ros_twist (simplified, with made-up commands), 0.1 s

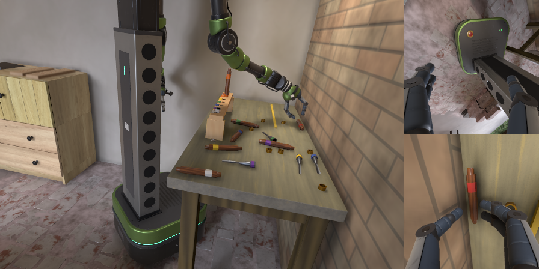R 579 -398 823, 31 -33 -89, -62 64 -46, 31, tips 0 -25 146, 12 23 147, -12 24 147. L 139 286 688, -20 -33 -92, -16 -92 36, 126, tips 0 75 145, 12 -74 147, -12 -74 147. Base. Camera -539 -1061 1181, 56 73 -39, 81 -58 8

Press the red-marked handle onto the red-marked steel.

right_twist: {linear: {x: 0.006, y: 0.000, z: -0.001}, angular: {x: 0.00, y: 0.00, z: 0.00}}
right_gripper: {position: 0.031}
right_thumb: {thumb_x: 0.000, thumb_y: 0.000, thumb_z: 0.000}
right_index: {index_x: 0.000, index_y: 0.000, index_z: 0.000}
right_middle: {middle_x: 0.000, middle_y: 0.000, middle_z: 0.000}
left_twist: {linear: {x: 0.000, y: 0.000, z: 0.000}, angular: {x: 0.00, y: 0.00, z: 0.00}}
left_gripper: {position: 0.126}
left_thumb: {thumb_x: 0.000, thumb_y: 0.000, thumb_z: 0.000}
left_index: {index_x: 0.000, index_y: 0.000, index_z: 0.000}
left_middle: {middle_x: 0.000, middle_y: 0.000, middle_z: 0.000}
cmd_vel: {linear: {x: 0.000, y: 0.000}, angular: {z: 0.00}}
